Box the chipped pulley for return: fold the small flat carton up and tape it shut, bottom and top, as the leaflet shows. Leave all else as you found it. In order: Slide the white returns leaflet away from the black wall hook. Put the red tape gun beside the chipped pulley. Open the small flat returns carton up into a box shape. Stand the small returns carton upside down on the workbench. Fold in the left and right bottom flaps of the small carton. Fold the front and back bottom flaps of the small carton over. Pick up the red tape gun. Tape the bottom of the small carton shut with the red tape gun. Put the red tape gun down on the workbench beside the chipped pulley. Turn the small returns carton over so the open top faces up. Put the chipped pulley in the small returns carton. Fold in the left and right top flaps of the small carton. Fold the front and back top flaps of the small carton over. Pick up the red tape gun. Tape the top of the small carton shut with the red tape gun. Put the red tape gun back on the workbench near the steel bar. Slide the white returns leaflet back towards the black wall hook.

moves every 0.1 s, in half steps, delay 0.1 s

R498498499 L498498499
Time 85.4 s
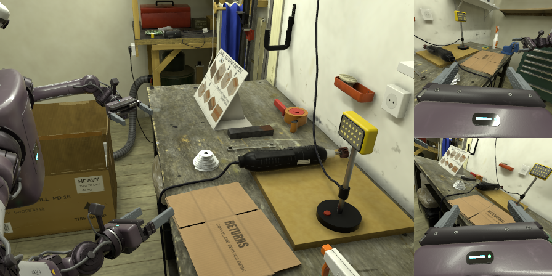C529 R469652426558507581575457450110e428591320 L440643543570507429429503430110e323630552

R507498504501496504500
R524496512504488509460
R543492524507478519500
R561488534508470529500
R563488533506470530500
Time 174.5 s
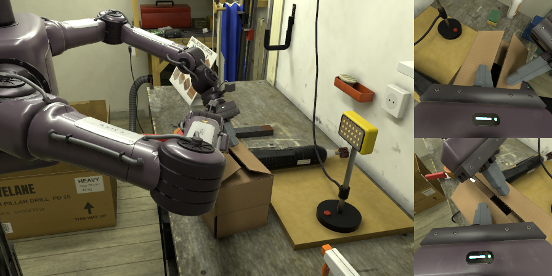C529 R506634477519563576597501475000e492572351 L524634482542573447422499437000e424562542

R461462461502504506500 L524444527
R471464444505512511500 L494434539
R476470448510526524500 L466440552500496500500
R481478459516540539515 L448454563501494502540
R487482466518546545500 L440476572503490503540
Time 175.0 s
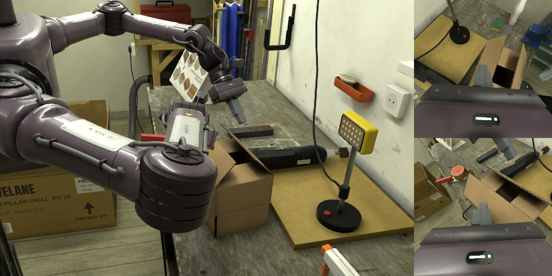C529 R497624465521561576591516462000e486570336 L525618493543574448423499436000e418554545

R491484467518546545500 L437494575503486503540
R497486464520544546500 L435504575501484504540
R498486461522544546500 L434502573501482504540
R499488459522544546500 L431500570503482503540e428500517
R503492458524542545500 L431500570503484503540e431498512
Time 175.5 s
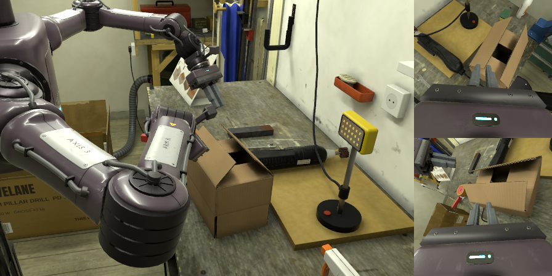C529 R495620456528557577551559437015e477571325 L508617514548576456434498425026e396554553

R506494459524542545500 L432502572501484504527
R510496460524542545500 L434502571501484504500
R513496462526542545500 L434502573501484502500
R515498461528540544500 L434500573502484501500
R512500460528540544500 L432500572503482503500
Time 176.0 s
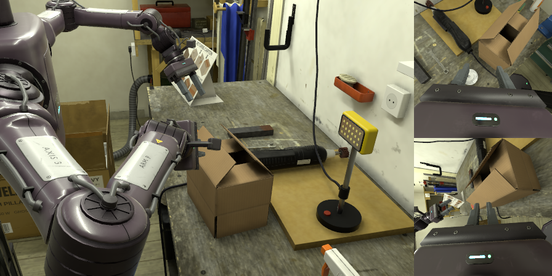C529 R498619445536552577494584446015e467570314 L490617534552577465446498416060e375557554

R512500460529538546500 L431502570501482502500
R514498459531538546500 L433512569501484502500
R514498459531538546500 L435524569501484502500
R513500462533536545500 L439534568501482502500
R513500462533536545500 L442546563502482499500
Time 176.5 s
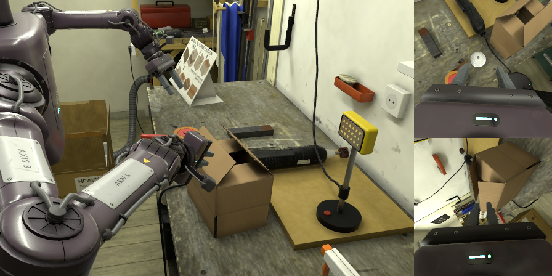C529 R502618435542548577447582478015e458567308 L473620552556579473459498409060e362560551

R507500471533536545500 L448558555502482499500
R498498486535534545500 L453568550500482500500
R494498508536534544500 L458574544500482500500
R491498527536534544500 L461580541502482499500e490510494
R487498537537532546500 L465582538502484499500
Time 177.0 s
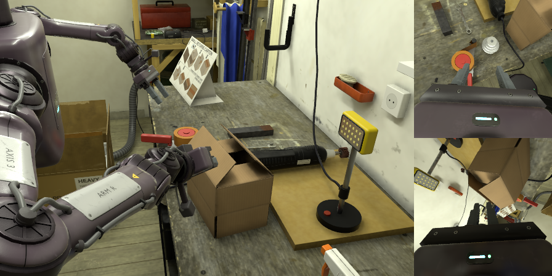C529 R503618432549541577416547528015e456567307 L459639569560579484477498403060e352563547

R485496537536532544500e541528529 L467580538501484498500
R484496539536530542500e542534532 L462582535500490500500
R483494544534526536500e540542535 L463576532500496500500
R480500542520514522500e540540541 L472560526
R482498540506504507500e535532538 L479542516
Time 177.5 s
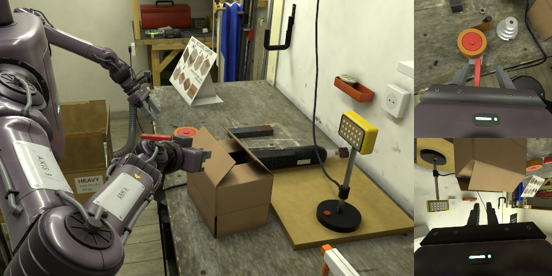C529 R499618444554536576419499559015e466577316 L449662579561579490486498401060e356563549

R490498523 L489520505
hold
hold
hold
hold
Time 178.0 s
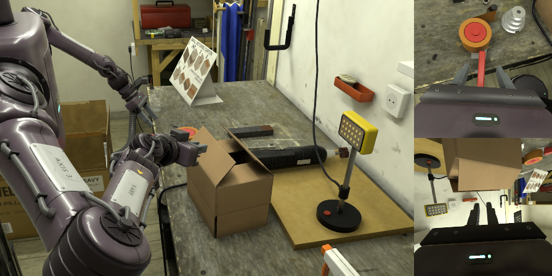C529 R497618448554537575419498559015e469579318 L448666581561578490486498401060e357563550

hold
R499500498
R499500496 L501498498
hold
hold
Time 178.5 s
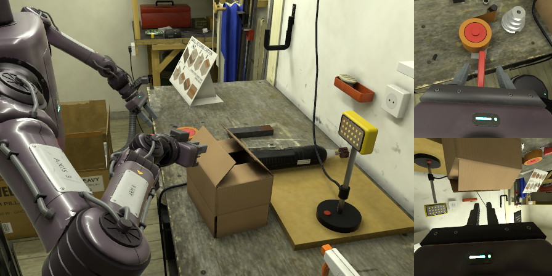C529 R497618448554537576419499559015e469579318 L448666581561578490486498401060e358563550

hold
hold
L507514496500500500490
L516536492500498500500
L527560487500496500500e561518513
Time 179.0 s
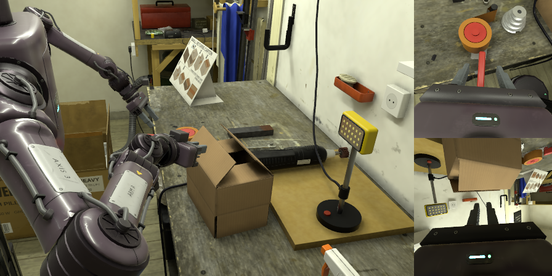C529 R497618448554537576419499559015e469579318 L449668581561578490486498401060e359563550

L538576486502496499500e571534512
L544578486502496499500e577546509
L546568488
L537550490
L525532491
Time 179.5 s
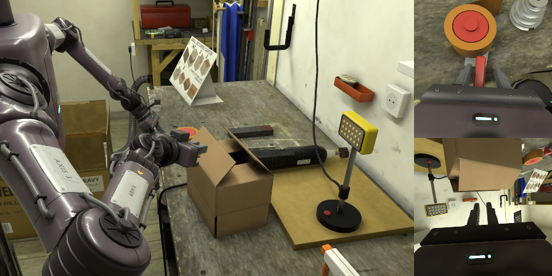C529 R497618448554537576419498559015e469579318 L462689578562578492489498401050e380574553

L511514495
L501502498
hold
L499498498500500500460
L499498498500500500460
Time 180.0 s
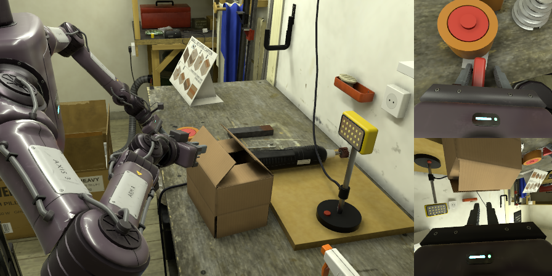C529 R497618448554537576419498559015e469579318 L463691577562578492489499401050e382575553

L499498498500500500460
L499498498500500500460
L498498494498500501469
hold
L499498496
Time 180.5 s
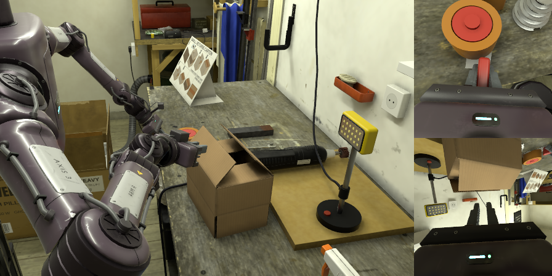C529 R497618448554537576419498559015e469579318 L463691578562578492490499401022e382575553

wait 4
L499476498
L499448498
L506412498
L506392492
L514390484497494497500
